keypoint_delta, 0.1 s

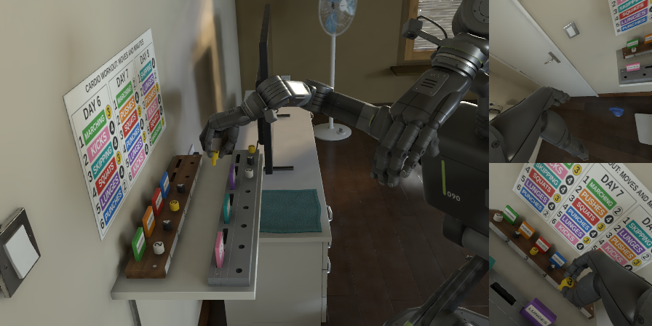R -113 520 1073, -36 93 0, -92 -36 -13, 14, tips 15 31 124, 24 58 125, 6 60 125, -10 40 59, -21 40 54. L 223 322 597, 0 100 0, 85 0 52, 96, tips 15 12 123, 21 -106 124, 4 -106 125, -13 -107 122, -28 -104 102. Base. Camera 1501, -3 46 89, 100 7 0

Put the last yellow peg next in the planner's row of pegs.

R458508528474491500500499503t503520494i498490496m500493497r500501498l500501498 L500500499501500501501500501 B500500500
